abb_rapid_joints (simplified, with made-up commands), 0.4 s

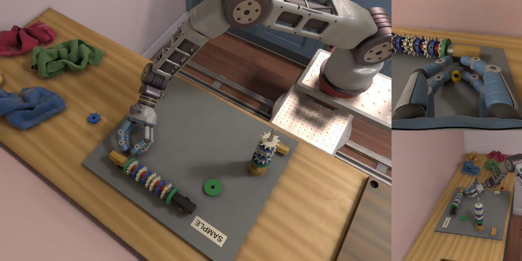R joints 52 63 79 92 56 -47, 903 -466 40, 88 22 -41, 24 -97 0, 14, tips 18 -15 146, 18 15 146, -18 17 147, -18 -19 147. Torso joints 418. Base. Camera 1074 -55 853, -37 -30 -88, -57 82 -4
MoveAbsJ [52.3,62.9,79.0,92.2,56.4,-47.2], v10, fine, tool0;
g_MoveTo 13.6;
Set_thumb [18.4,-14.7,145.8];
Set_index [18.4,14.9,145.6];
Set_middle [-18.4,17.3,146.6];
Set_ring [-18.4,-19.5,147.0];
Set_torso [418.2];
Set_base [0.0,0.0,0.0];

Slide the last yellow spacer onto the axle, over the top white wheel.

MoveAbsJ [52.2,59.0,81.6,90.7,57.0,-45.8], v100, fine, tool0;
g_MoveTo 14.2;
Set_thumb [18.4,-15.0,145.7];
Set_index [18.4,15.7,145.5];
Set_middle [-18.4,15.3,145.7];
Set_ring [-18.4,-15.4,145.8];
